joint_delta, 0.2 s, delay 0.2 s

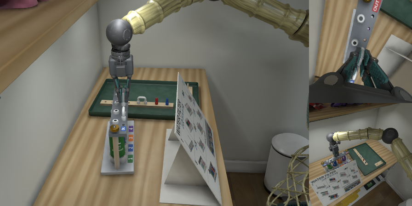R joints 116 12 55 68 -54 -76 132, 904 3 1022, -1 0 -100, -100 -2 1, 9. Torso joints 597. Base. Camera 815 1047 1557, -2 -88 -48, -100 2 0

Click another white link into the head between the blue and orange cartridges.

R498497498503500506499491 B500500500
